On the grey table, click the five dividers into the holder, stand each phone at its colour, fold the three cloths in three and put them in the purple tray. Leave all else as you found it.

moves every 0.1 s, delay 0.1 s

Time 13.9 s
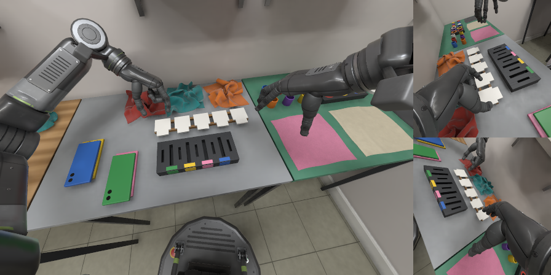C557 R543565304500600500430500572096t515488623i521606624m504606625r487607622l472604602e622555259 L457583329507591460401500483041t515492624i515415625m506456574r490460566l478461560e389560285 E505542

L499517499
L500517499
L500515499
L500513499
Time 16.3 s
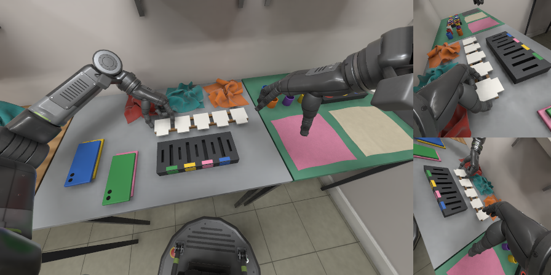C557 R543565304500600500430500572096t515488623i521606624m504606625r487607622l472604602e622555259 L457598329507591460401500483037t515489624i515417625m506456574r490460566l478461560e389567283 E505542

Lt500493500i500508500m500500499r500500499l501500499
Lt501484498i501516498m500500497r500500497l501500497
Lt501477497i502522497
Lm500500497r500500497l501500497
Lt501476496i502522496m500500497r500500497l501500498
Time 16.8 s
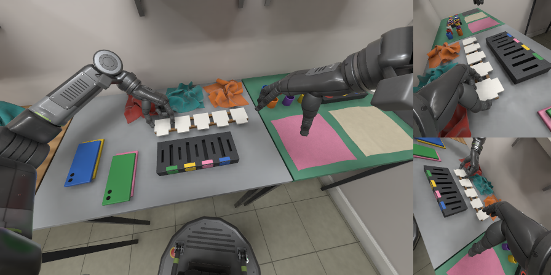C557 R543565304500600500430500572096t515488623i521606624m504606625r487607622l472604602e622555259 L457598329507591460401500483034t515487624i515420625m506456571r491460563l479461557e389567283 E505542

Lm500500497l500500498
L500498499t502477496m500500497r499500497l500500498
L500494499
L500488499m500500497r500499497l500499498e500493502
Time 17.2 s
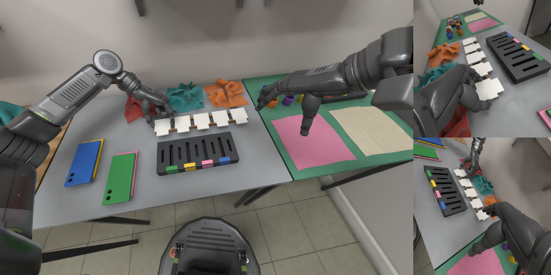C557 R543565304500600500430500572096t515488623i521606624m504606625r487607622l472604602e622555259 L457598329507591460401500483034t515487624i515420625m506456568r490460560l479460555e389567283 E505542

L501482499e500491502
L502480498502501499500m500500497r500499498l500499498e501492503
L504481496504504497500
L507484495506506495500
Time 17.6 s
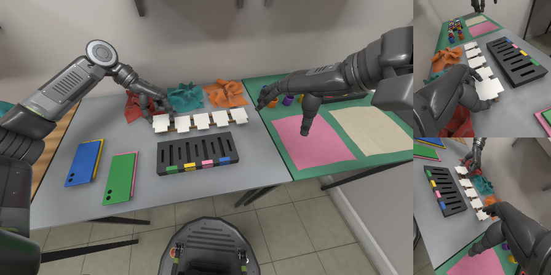C557 R543565304500600500430500572096t515488623i521606624m504606625r487607622l472604602e622555259 L458591329507592462401501485034t515487624i515420625m506456564r490459557l479459552e388564284 E505542

L510487494509508494500m500499499r500499499l500499499
L511490493510509493500
L512491492511509492500
L512491492511509492500r499499499
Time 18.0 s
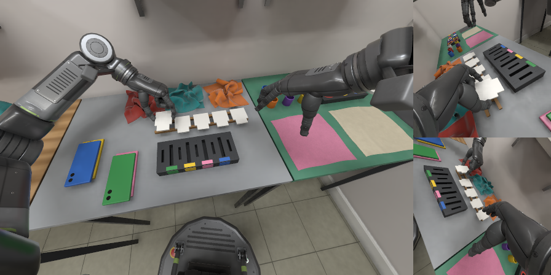C557 R543565304500600500430500572096t515488623i521606624m504606625r487607622l472604602e622555259 L462586327512595473401512498034t515487624i515420625m506455563r490458556l478458551e388564284 E505542

L512491492511509492500
L512491492510510492500
L512491492510510492500
L512492492511509492500
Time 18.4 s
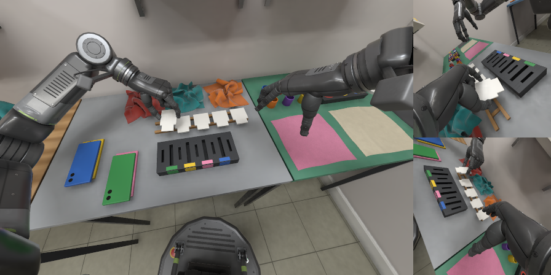C557 R543565304500600500430500572096t515488623i521606624m504606625r487607622l472604602e622555259 L468583325521597486404523515034t515487624i515420625m506455563r490457556l478458551e387566283 E505542

L511492492511509493500
L511491493511509493500e500501500
L512492493510509492500
L511492492510509492500
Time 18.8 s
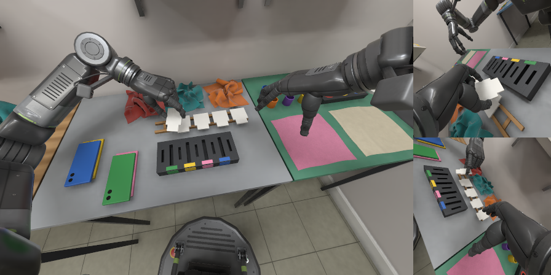C557 R543565304500600500430500572096t515488623i521606624m504606625r487607622l472604602e622555259 L473579322530595498410529532034t515487624i515420625m506455563r490457556l478458551e387567282 E505542

L511492492511510492500
L511492493511510492500
L512492493510509492500
L512492493511509493500
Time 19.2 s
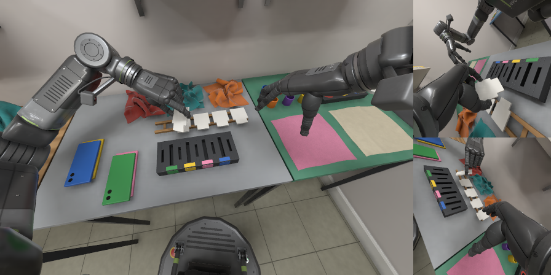C557 R543565304500600500430500572096t515488623i521606624m504606625r487607622l472604602e622555259 L478576320542590508419533549034t515487624i515420625m506455563r490457556l478458551e388569282 E505542

L512493492511509493500
L513495492511509492500
L515498491510509492500
L517499491510510492500
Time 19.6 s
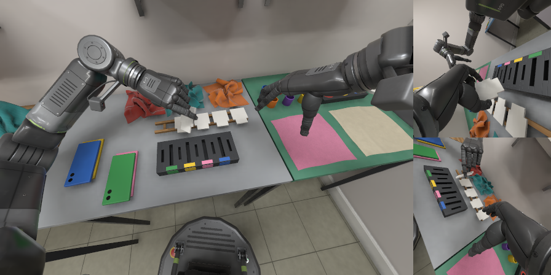C557 R543565304500600500430500572096t515488623i521606624m504606625r487607622l472604602e622555259 L484574317554583516431533564034t515487624i515420625m506455563r490457556l478458551e390572283 E505542

L517500491511510493500
L517500491511509493500e508507503
L517501490511509492500e508508503
L517501490511509492500
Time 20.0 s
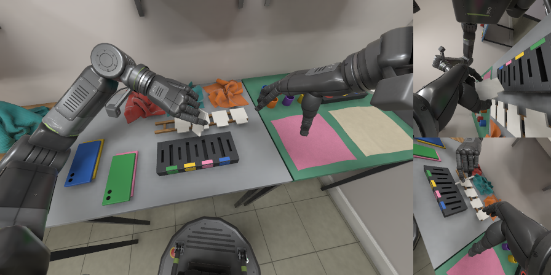C557 R543565304500600500430500572096t515488623i521606624m504606625r487607622l472604602e622555259 L493574313567572520446527580034t515487624i515420625m506455563r490457556l478458551e395577285 E505542

L517501491511509492500
L518500491511510492500t501477496i503523496
L518501491510510493500
L517500491510509493500
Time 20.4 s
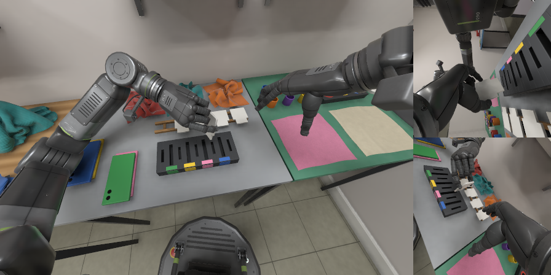C557 R543564304500600500430500572096t515488623i521606624m504606625r487607622l472604602e622555259 L500574310576562520460520589034t515487624i515420625m506455563r490457556l478458551e398581286 E505542

L517501491511509492500
L517504491510510492500
R496499502 L495499502500500499500
hold
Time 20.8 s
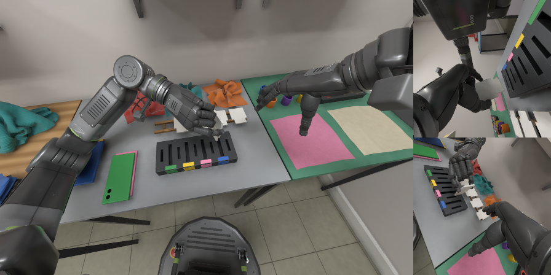C556 R542565305500600500430500572096t515488623i521606624m504606625r487607622l472604602e620556261 L503574309580557520466515593034t515487624i516420625m506455563r490457556l478458551e400583288 E505542

L497500500
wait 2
L497500500500500500500
Le498494502
Le496490502
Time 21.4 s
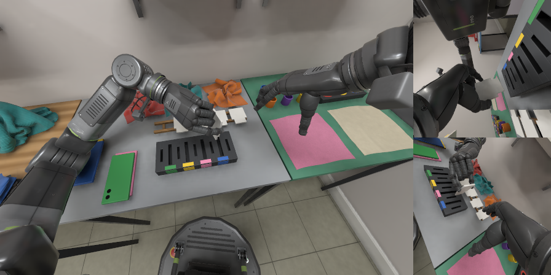C556 R542565305500600500430500572096t515488623i521606624m504606625r487607622l472604602e620556261 L503573309580556521466514593034t515487624i516420625m506455563r490457556l478458551e400583288 E505542

R499497499
hold
L502498497
hold
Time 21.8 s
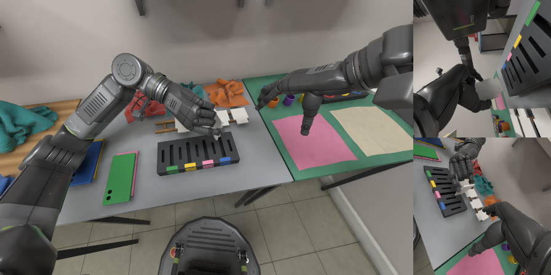C557 R543564304500600500430500572096t515488623i521606624m504606625r487607622l472604602e622555259 L504573308580556521466515593034t515487624i516420625m506455563r490457556l478458551e400581287 E505542

hold
L499499499e497495501
Le490483501
Le486473501
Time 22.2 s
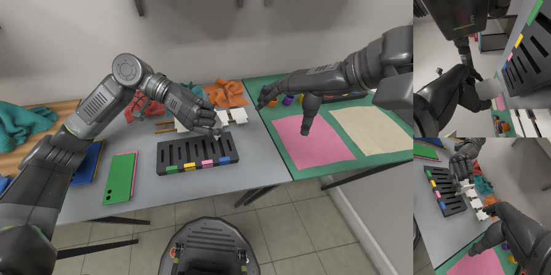C557 R543564304500600500430500572096t515488623i521606624m504606625r487607622l472604602e622555259 L504573308580556521466515593034t515487624i516420625m506455563r490457556l478458551e400580287 E505542

Le486469501
Le488469501
Le490469500
Le492470500
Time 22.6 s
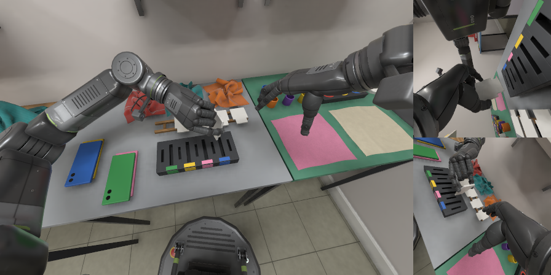C557 R543564304500600500430500572096t515488623i521606624m504606625r487607622l472604602e622555260 L504573308580556521466515593034t515487624i516420625m506455563r490457556l478458551e394567288 E505542

Le494470500
Lt503477496i501522496e496471500
Le498471500
Le500472500
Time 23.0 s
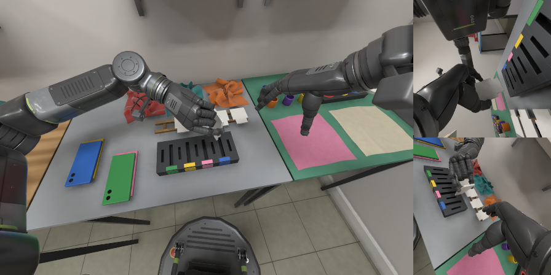C557 R543564304500600500430500572096t515488623i521606624m504606625r487607622l472604602e622555260 L504573308580556521466515593034t515487624i516420625m506455563r490457556l478458551e391554288 E505542

Le501473500
Le503473500
Le504476500
hold
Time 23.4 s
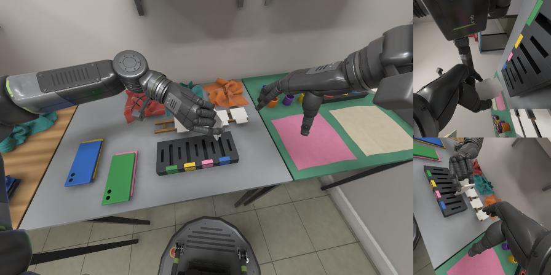C557 R543564304500600500430500572096t515488623i521606624m504606625r487607622l472604602e622555259 L504573308580556521466515593034t516487624i515420625m506455563r490457556l478458551e391542287 E505542

Lt500477496
hold
hold
L502500498502501499500
